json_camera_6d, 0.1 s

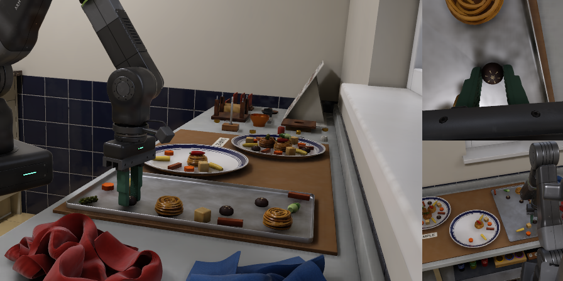R -165 115 931, -6 97 22, -47 17 -87, 27. Base. Camera 356, 6 -97 -22
{"arm": {"position": [-0.165, 0.115, 0.931], "rotation": [0.883, 0.150, -0.445, -0.467, 0.168, -0.868], "gripper": 0.027}, "base": [0.000, 0.000, 0.000]}

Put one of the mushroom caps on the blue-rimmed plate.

{"arm": {"position": [-0.165, 0.114, 0.930], "rotation": [0.883, 0.149, -0.446, -0.467, 0.167, -0.869], "gripper": 0.024}, "base": [0.000, 0.000, 0.000]}
